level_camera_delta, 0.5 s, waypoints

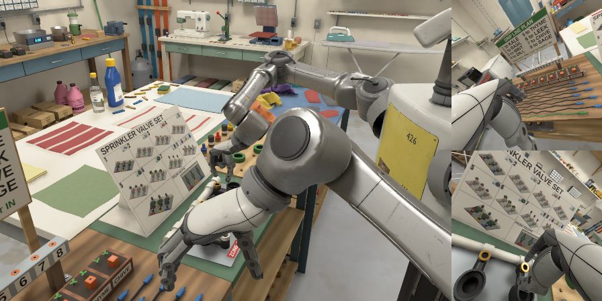R -11 621 1023, -1 100 0, -78 -1 63, 20, tips 14 25 134, 16 76 135, 7 47 80, -11 43 72. L -14 388 382, 0 100 0, 100 0 4, 104, tips 9 10 133, 25 -112 135, 7 -113 135, -11 -113 131. Base. Camera 1567, 0 46 89, 100 -1 0

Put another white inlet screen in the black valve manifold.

R545500690500514499499t500501500i500500500m500500500r500500500 L500500501500500500500 B500500500
